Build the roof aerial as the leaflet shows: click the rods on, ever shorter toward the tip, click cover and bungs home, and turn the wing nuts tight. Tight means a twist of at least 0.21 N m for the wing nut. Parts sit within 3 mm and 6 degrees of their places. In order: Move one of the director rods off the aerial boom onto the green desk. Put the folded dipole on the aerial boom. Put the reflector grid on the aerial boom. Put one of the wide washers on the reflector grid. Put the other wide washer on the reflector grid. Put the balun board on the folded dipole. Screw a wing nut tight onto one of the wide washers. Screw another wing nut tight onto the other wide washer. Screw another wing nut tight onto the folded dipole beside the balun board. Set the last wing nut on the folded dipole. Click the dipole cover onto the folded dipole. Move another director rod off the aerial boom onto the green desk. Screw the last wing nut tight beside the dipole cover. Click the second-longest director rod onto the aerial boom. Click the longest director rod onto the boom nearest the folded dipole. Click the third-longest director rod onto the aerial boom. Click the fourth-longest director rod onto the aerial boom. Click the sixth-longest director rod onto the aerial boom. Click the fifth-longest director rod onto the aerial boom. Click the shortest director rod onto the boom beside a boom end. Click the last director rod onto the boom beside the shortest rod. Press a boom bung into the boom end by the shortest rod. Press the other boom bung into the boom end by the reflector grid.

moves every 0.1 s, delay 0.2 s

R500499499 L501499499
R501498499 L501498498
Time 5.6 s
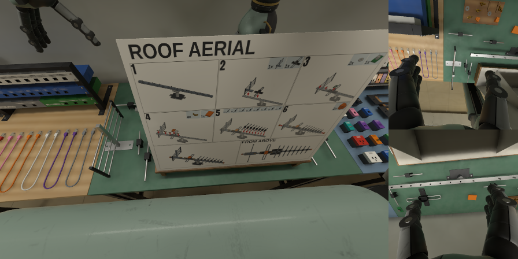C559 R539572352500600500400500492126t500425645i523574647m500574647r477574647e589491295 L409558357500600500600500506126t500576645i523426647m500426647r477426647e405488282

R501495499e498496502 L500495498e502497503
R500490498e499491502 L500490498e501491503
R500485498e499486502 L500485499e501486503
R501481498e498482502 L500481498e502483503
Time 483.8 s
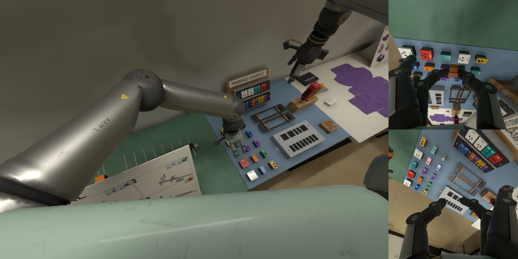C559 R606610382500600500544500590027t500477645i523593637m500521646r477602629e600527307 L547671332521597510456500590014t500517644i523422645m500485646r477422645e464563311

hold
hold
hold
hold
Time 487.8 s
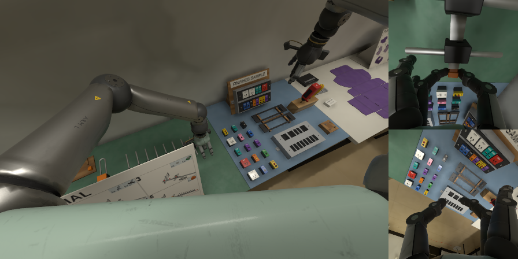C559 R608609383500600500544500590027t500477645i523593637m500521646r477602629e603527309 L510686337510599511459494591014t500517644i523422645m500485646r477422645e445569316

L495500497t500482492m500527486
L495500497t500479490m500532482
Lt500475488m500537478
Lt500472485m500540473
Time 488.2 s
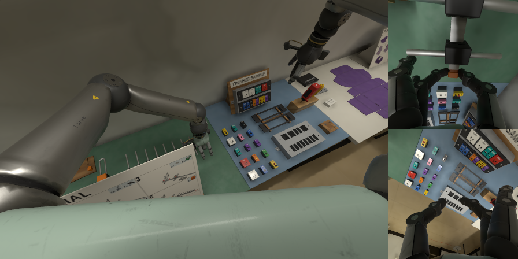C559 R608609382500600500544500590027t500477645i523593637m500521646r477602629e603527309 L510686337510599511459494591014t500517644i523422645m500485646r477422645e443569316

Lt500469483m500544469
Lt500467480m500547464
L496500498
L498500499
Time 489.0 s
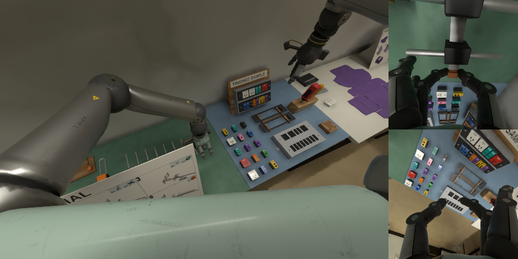C559 R608609382500600500544500590027t500477645i523593637m500521646r477602629e603527309 L510686337510599511459494591013t500515644i523422645m500485646r477422645e444569316

Lt500476488m500538476
L497499499i500500501m500539475r500501500
L496499498t500472485i500499500m500543471
L496500498t500469482m500546466r500499499
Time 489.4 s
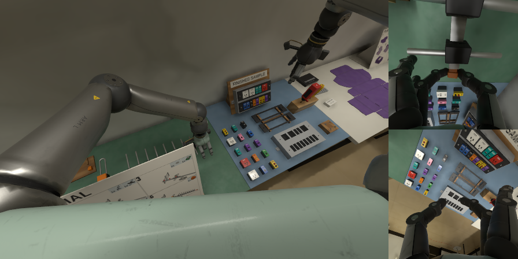C559 R608609383500600500544500590027t500477645i523593637m500521646r477602629e603527309 L510686337510599511459494591013t500515644i523424645m500485646r477423646e444569316

L496500498t500468481m500548464
L495500498
Lr500499500
hold
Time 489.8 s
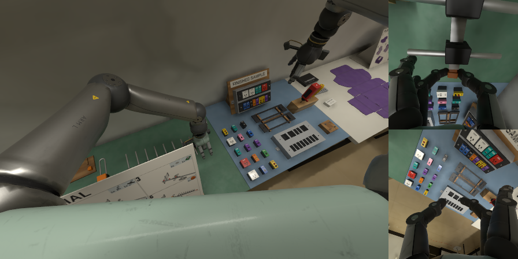C559 R608609383500600500544500590027t500477645i523593637m500521646r477602629e603527309 L510686337510599511459494591013t500515644i523423646m500485646r477423645e443569316

hold
L494499497
hold
L493500497
L492500496
hold
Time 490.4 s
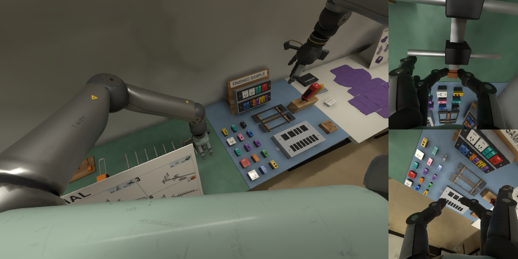C559 R608609382500600500544500590027t500477645i523593637m500521646r477602629e603527309 L509686337511599511459494591013t500515644i523423646m500485646r477422645e442569316

hold
L494499498
L497499499
L498499500
L499499500
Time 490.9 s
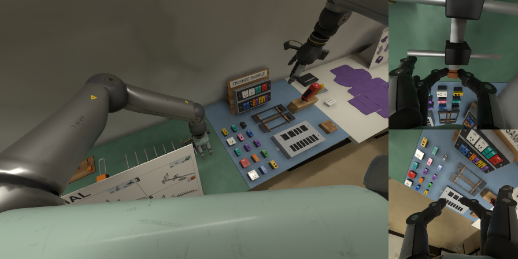C559 R608609382500600500544500590027t500477645i523593637m500521646r477602629e603527309 L509686337511599511459494591013t500515644i523423646m500485646r477422645e442569316

L500499500
L500499500500500500500
L499499500
L498499499t500473485i500501500m500543470r500502501
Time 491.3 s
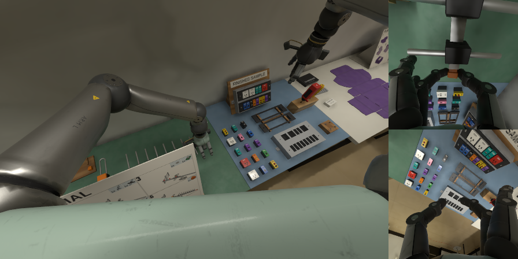C559 R608609383500600500544500590027t500477645i523593637m500521646r477602629e603527309 L510686337510599511459494591013t500515644i523423646m500485646r477422645e444569316

L497499499t500478489i500503501m500536478r500504501
L496499499i500501500m500537477r500502501
Lt500474487m500541473r500499500
L496499498t500471484i500498499m500545468
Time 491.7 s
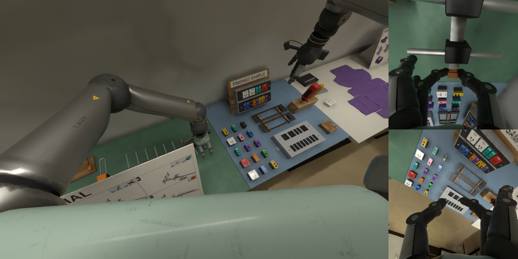C559 R608609383500600500544500590027t500477645i523593637m500521646r477602629e603527309 L510686337510599511459495591013t500516644i523424646m500485646r477424646e444569316

L495499498t500468481m500548463
L495499498
L494499498
hold
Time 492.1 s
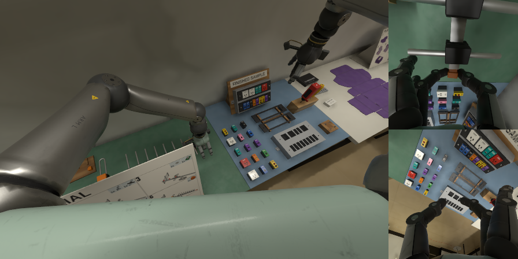C559 R608609383500600500544500590027t500477645i523593637m500521646r477602629e603527309 L510686337511599511459495591013t500515644i523424645m500485646r477423646e443569316

L494499498
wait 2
L496499499
L499499500501500501500
L500499500
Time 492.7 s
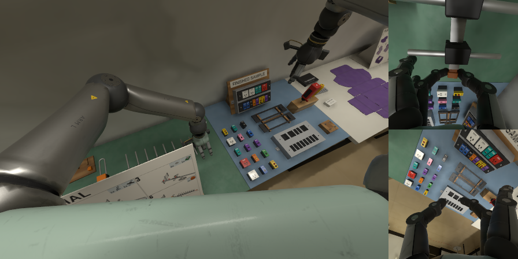C559 R608609382500600500544500590027t500477645i523593637m500521646r477602629e603527309 L509686337511599511459495591013t500515644i523423645m500485646r477423646e442569316

L501499501
hold
hold
Lt500473485i500501501m500543470r500501500
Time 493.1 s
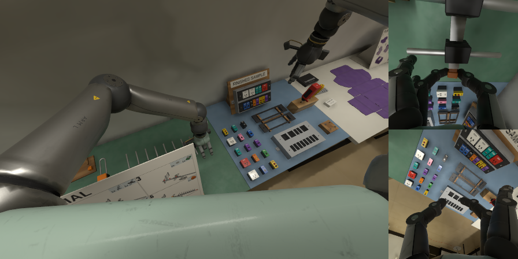C559 R608609383500600500544500590027t500477645i523593637m500521646r477602629e603527309 L510686338510599511459494591013t500515644i523423645m500485646r477423646e444569316

Lt500478490i500504502m500537478r500503501
Lt500484493i500505502m500529484r500504501
Lt500486495i500502501m500526487r500502501
L500499499500500501500i500499499r500499500
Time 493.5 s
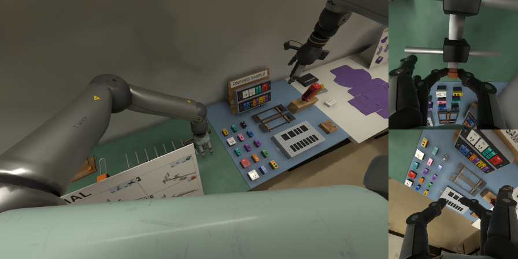C559 R608609382500600500544500590027t500477645i523593637m500521646r477602629e603527309 L511686338510599511459494591013t500516644i523425646m500485646r477424646e444569316

L500499499498499503500
L499499498497498504500t500484493i500497499r500498499
L499499498498498503500
L498499498
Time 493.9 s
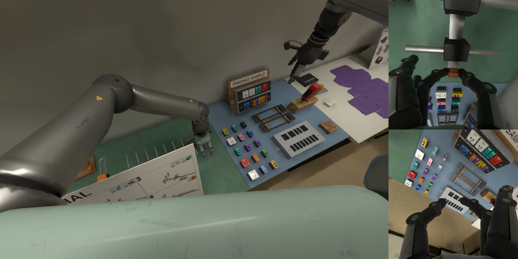C559 R608609383500600500544500590027t500477645i523593637m500521646r477602629e603527309 L511686338507599510458494591014t500517645i523425646m500485646r477424646e446569316

hold
L498499498
hold
L498499499t500483492i500499499m500528485r500499499
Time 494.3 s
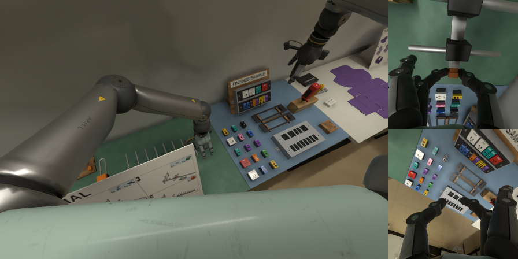C559 R608609383500600500544500590027t500477645i523593637m500521646r477602629e603527309 L510686337505600509457494590014t500517645i523423646m500485646r477424646e448570316

Lt500485494m500524488
hold
Lt500480490m500531482r500499500
L497499498t500484493i500501501m500524488r500500501
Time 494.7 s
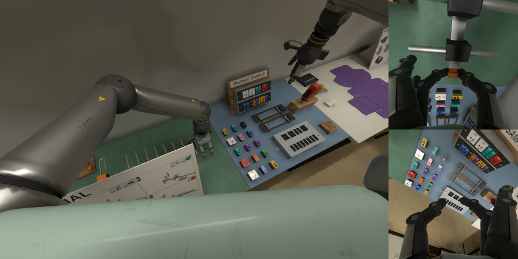C559 R608609383500600500544500590027t500477645i523593637m500521646r477602629e603527309 L510686337505600509457494590013t500516644i523423645m500486646r477423645e448570316

Lt500482492m500527486
L496499498i500501500r500501500
Lt500479490m500532482
L496499498t500476488i500499500m500537478
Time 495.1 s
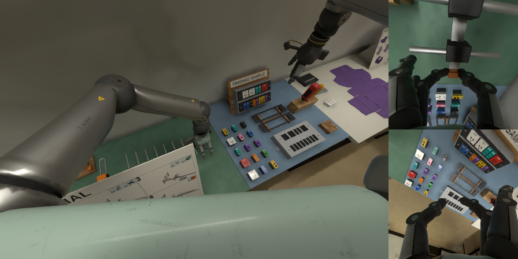C559 R608609383500600500544500590027t500477645i523593637m500521646r477602629e603527309 L510686337505599509457494590014t500517644i523423645m500485646r477422646e447570316

Lt500473485i500499500m500541473r500499500
Lt500470483m500544469r500499500
L497500499t500467480m500547464
hold
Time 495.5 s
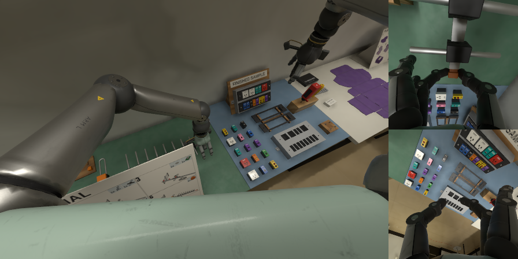C559 R608609382500600500544500590027t500477645i523593637m500521646r477602629e603527309 L510686337505599509457494590013t500516644i523422645m500486646r477423645e447569315

L498498498
L499498498
L498498499
L498498499
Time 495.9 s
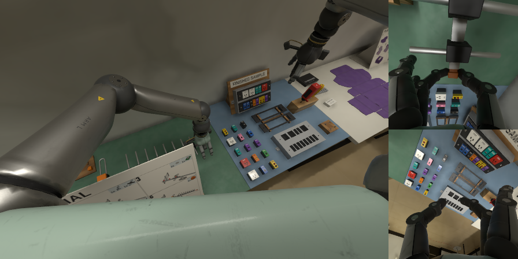C559 R608609382500600500544500590027t500477645i523593637m500521646r477602629e603527309 L510686337505599509457494590013t500516644i523423645m500486645r477422645e447570316

L499498500
L498498499
L497498499
L496498499
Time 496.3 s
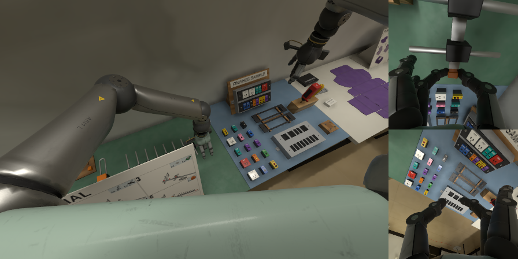C559 R608609382500600500544500590027t500477645i523593637m500521646r477602629e603527309 L510686337505600508457494590013t500516644i523423645m500485646r477422645e447570316

hold
L496498499
L495498498
L495499498
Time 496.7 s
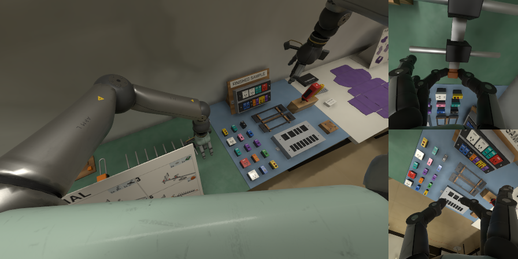C559 R608609382500600500544500590027t500477645i523593637m500521646r477602629e603527309 L510685337505600508457495590013t500516644i523423645m500485646r477422645e447569315

L495499498
L495499498
hold
hold
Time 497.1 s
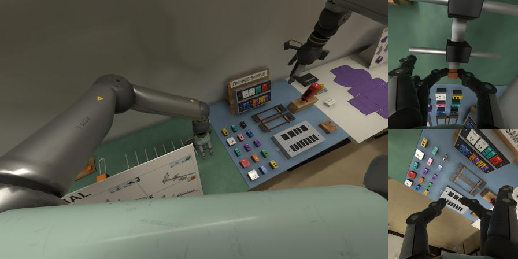C559 R608609382500600500544500590027t500477645i523593637m500521646r477602629e603527309 L510686337505599509457494590013t500516644i523423645m500485646r477422645e446570315

L496500499
L496500500
L497500499
L498501499
hold
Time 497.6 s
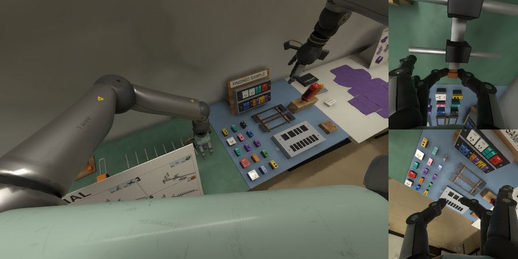C559 R608609382500600500544500590027t500477645i523593637m500521646r477602629e603527309 L510686337505599509457495590013t500516644i523423645m500485646r477422645e447570316

L499500498
L500499497
L498500497
L498500496
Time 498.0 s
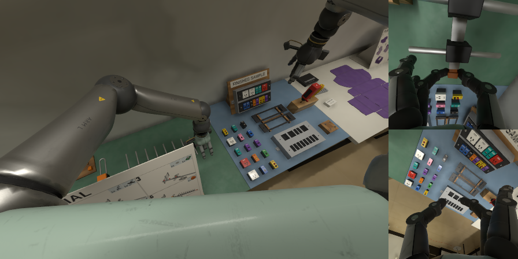C559 R608609383500600500544500590027t500477645i523593637m500521646r477602629e603527309 L510686337505600509457494590013t500516644i523423645m500485645r477422645e448570316

L497500496
L497500495
hold
L498500495
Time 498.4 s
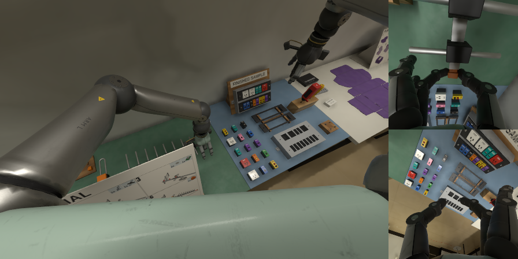C559 R608609382500600500544500590027t500477645i523593637m500521646r477602629e603527309 L510686337505599509457494590012t500516644i523423645m500485645r477422645e447570315

L500499495
L499499496
L497499496
L496499497
hold
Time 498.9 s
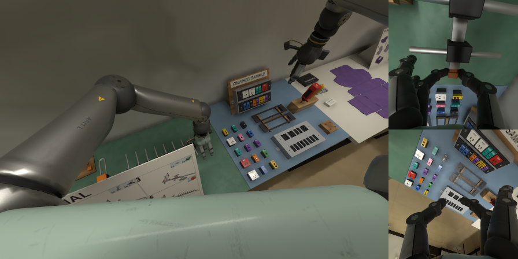C559 R608609382500600500544500590027t500477645i523593637m500521646r477602629e603527308 L510686336505599509457494590013t500516644i523423645m500486645r477422645e447570315

L496499496
L497498496
L498497496
L497499497
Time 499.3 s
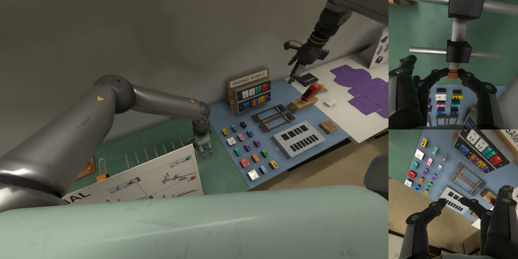C559 R608609382500600500544500590027t500477645i523593637m500521646r477602629e603527308 L510686337505599509457494590013t500516644i523423645m500486645r477422645e446570315

L496500498
hold
hold
hold
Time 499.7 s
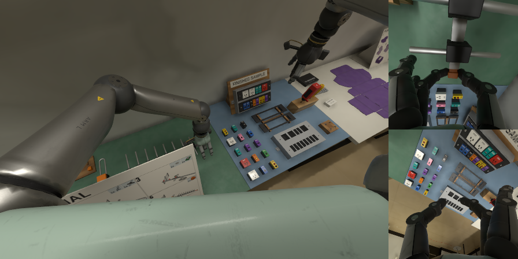C559 R608609382500600500544500590027t500477645i523593637m500521646r477602629e603527308 L510686337505599509457494590013t500516644i523423645m500485645r477422645e447570315

L496499497
L497497498
hold
L498497499
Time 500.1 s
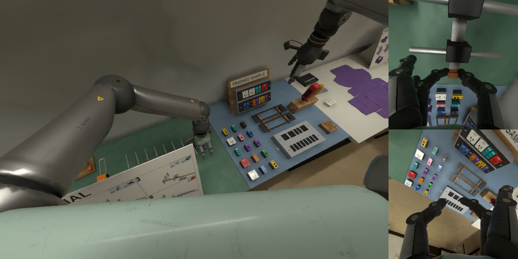C559 R608609382500600500544500590027t500477645i523593637m500521646r477602629e603527309 L510686337505599509457494590013t500516644i523423645m500485645r477422645e447570315

L498498500
L497498499
L496499499
L496499499
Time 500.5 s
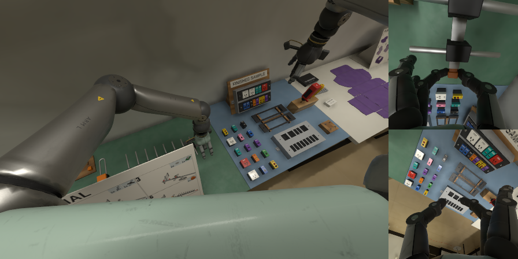C559 R608609382500600500544500590027t500477645i523593637m500521646r477602629e603527309 L510685337505600508457495590013t500516644i523423645m500485646r477422645e447570315

L496499498
L495499498
L496498500
L496498501
hold
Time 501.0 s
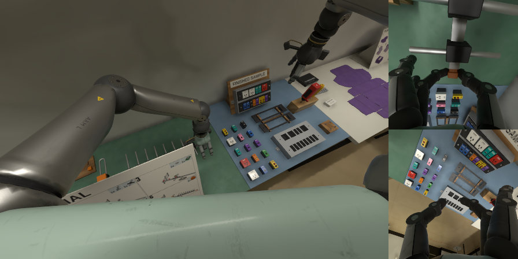C559 R608609382500600500544500590027t500477645i523593637m500521646r477602629e603527309 L510686337505599509457494590013t500516644i523423645m500485646r477422645e446570315

L497499501
hold
hold
L496499499
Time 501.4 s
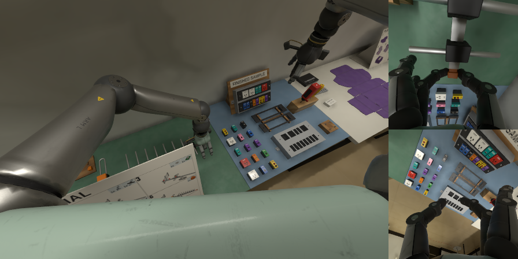C559 R608609383500600500544500590027t500477645i523593637m500521646r477602629e603527309 L510686337505600508457495590013t500516644i523423645m500485646r477422645e447570316

L495500499
L495500499
L495499499
L496500500
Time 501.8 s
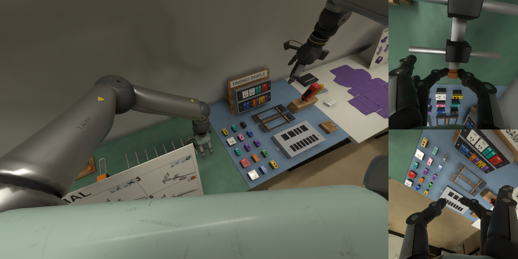C559 R608609383500600500544500590027t500477645i523593637m500521646r477602629e603527309 L510686337505599508457495590013t500516644i523423645m500485646r477422645e447570316

L496501501
hold
L498501500
L497501499
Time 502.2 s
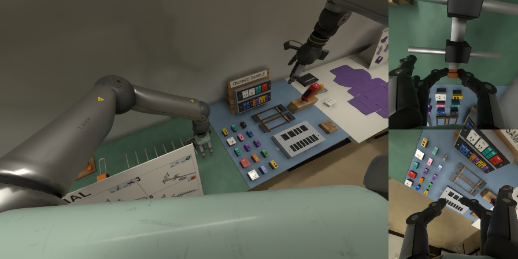C559 R608609383500600500544500590027t500477645i523593637m500521646r477602629e603527309 L510686337505600508457495590012t500515644i523423645m500485646r477422645e447570316

L496500499
L496500498
L495500498
L495499498
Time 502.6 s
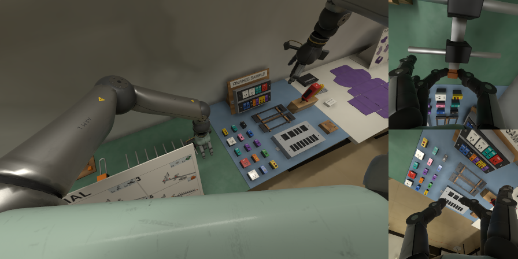C559 R608609383500600500544500590027t500477645i523593637m500521646r477602629e603527309 L510686337505600509457494590012t500515644i523423645m500485645r477422645e447570316

L496500498
L497501498
hold
hold
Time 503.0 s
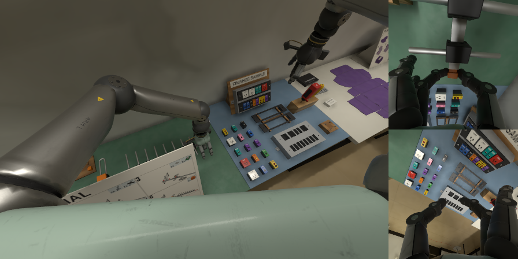C559 R608609382500600500544500590027t500477645i523593637m500521646r477602629e603527309 L510686337505599509457494590012t500515644i523423645m500485645r477422645e446570315

L496500497
L495500497
hold
L496500496
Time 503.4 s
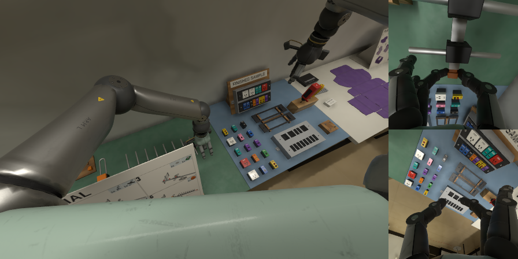C559 R608609383500600500544500590027t500477645i523593637m500521646r477602629e603527309 L510686337505599509457494590012t500516644i523423645m500485645r477422645e447570315

L497500496
L497500497
L496500497
hold
L495500497
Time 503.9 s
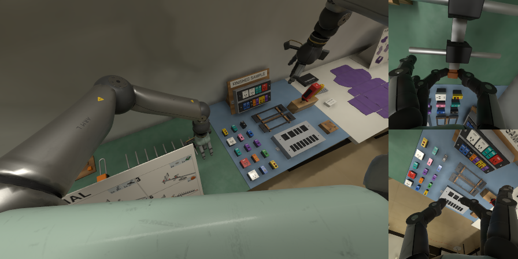C559 R608609382500600500544500590027t500477645i523593637m500521646r477602629e603527309 L510686337505599509457494590012t500516644i523423645m500485645r477422645e447570315

L496500497
L498500496
L497499497
hold
L496499497
hold
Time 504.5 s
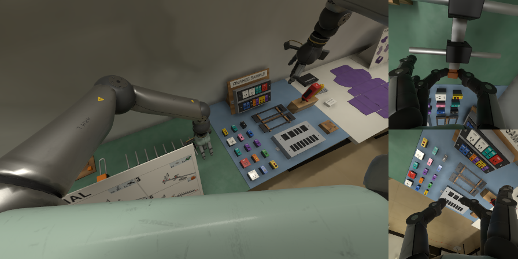C559 R608609382500600500544500590027t500477645i523593637m500521646r477602629e603527309 L510686337505599509457494590012t500516644i523423645m500485645r477422645e447570315

hold
hold
L498498496
L498498495
L499498495
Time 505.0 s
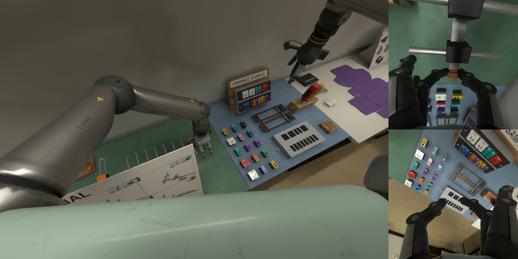C559 R608609382500600500544500590027t500477645i523593637m500521646r477602629e603527309 L510686337505599509457494590012t500516644i523423645m500485646r477422645e446570315

L499497496
L498498497
L497499498
L496499497
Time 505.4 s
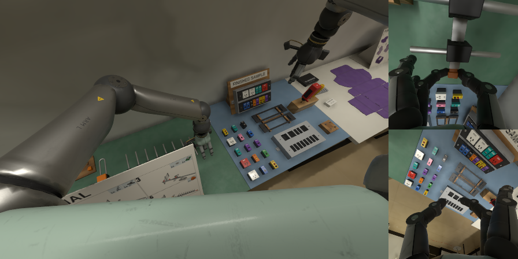C559 R608609382500600500544500590027t500477645i523593637m500521646r477602629e603527308 L510685336505599509457494590013t500516644i523423645m500486646r477422645e447570315

hold
L496499497
L497498497
L498497497
L498496496
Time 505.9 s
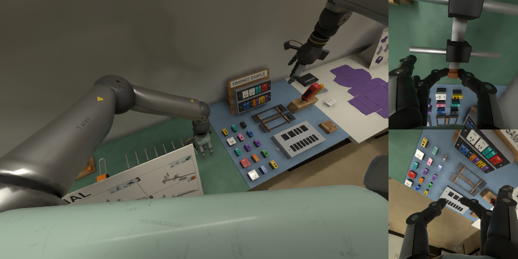C559 R608609382500600500544500590027t500477645i523593637m500521646r477602629e603527309 L510686337505599509457494590012t500516644i523423645m500485645r477422645e446570315

L499496498
L498498498
L497499498
L496499498
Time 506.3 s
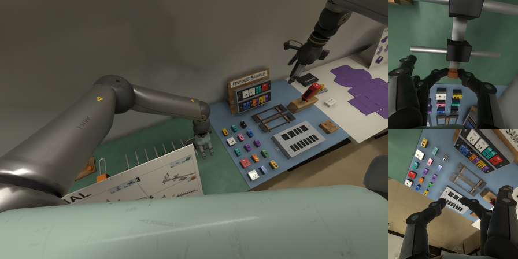C559 R608609382500600500544500590027t500477645i523593637m500521646r477602629e603527308 L510685336505599509457494590013t500516644i523423645m500485646r477422645e447570315

hold
L495499497
L496498498
L497497499
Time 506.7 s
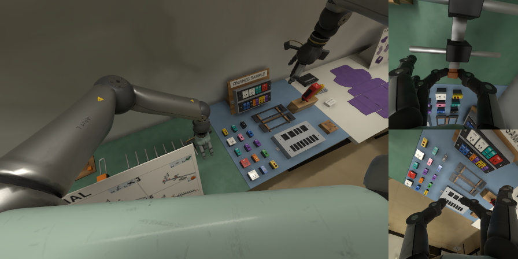C559 R608609382500600500544500590027t500477645i523593637m500521646r477602629e603527309 L510685337505599509457494590013t500516644i523423645m500485646r477422645e446570315

L497496499
L497496500
L497498501
L497499500
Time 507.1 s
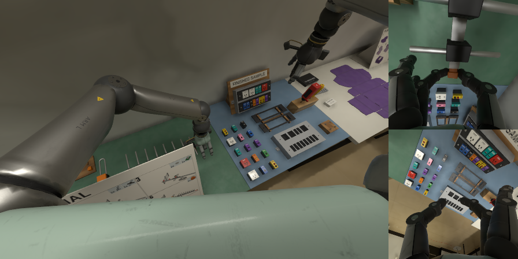C559 R608609382500600500544500590027t500477645i523593637m500521646r477602629e603527309 L510685337505599509457494590013t500516644i523423645m500485646r477422645e446570315

L496499499
hold
L495499499
hold
